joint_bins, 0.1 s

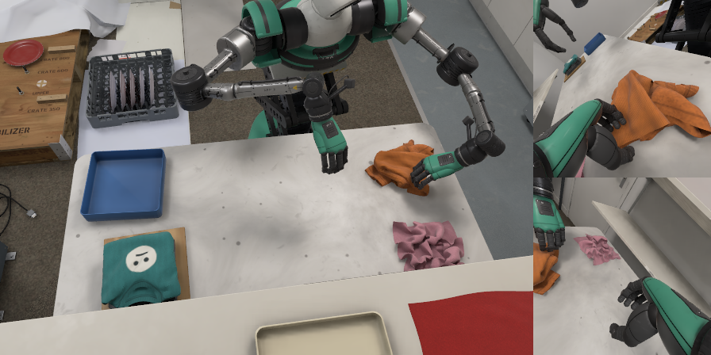R joints 110 59 -76 124 71 -81 54, 526 -145 184, 0 0 -100, 98 18 0, 40, tips 15 20 124, 21 74 125, 4 74 125, -13 75 121, -28 77 109. L joints 84 37 -60 68 103 -91 -80, 594 174 33, 0 1 -100, 29 96 1, 40, tips 15 -19 124, 21 -75 125, 4 -74 125, -12 -75 121, -28 -77 109. Torso joints 123. Base. Camera 1067 -528 1093, -50 18 -85, 32 95 2

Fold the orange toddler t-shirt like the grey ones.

128 128 128 128 128 128 128 106 128 128 128 128 128 128 128 128 128 128 128 128 128 128 128 128 128 128 129 128 128 128 108 128 128 128 128 128 128 128 128 128 128 128 128 128 128 128 128 129 128 128
